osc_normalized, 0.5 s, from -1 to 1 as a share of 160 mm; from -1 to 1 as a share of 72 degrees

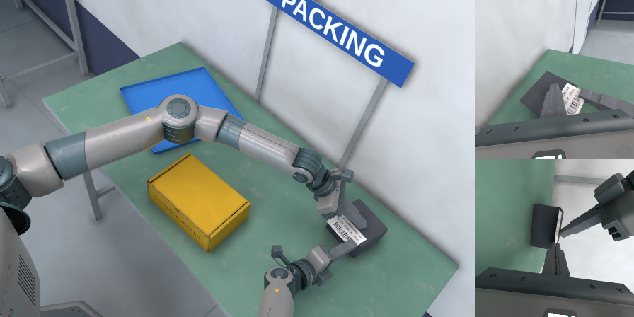R 904 62 878, 91 38 -17, 16 7 98, 0. L 953 116 892, 69 -36 -63, -46 -89 0, 0. Base. Camera 395 -357 1827, 22 60 -77, 97 -20 12

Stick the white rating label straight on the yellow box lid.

[0.003, 0.001, 0.033, 0.000, 0.000, 0.000, 1.00, 0.001, 0.000, -0.059, 0.000, 0.000, 0.000, 1.00, 0.000, 0.000, 0.000]
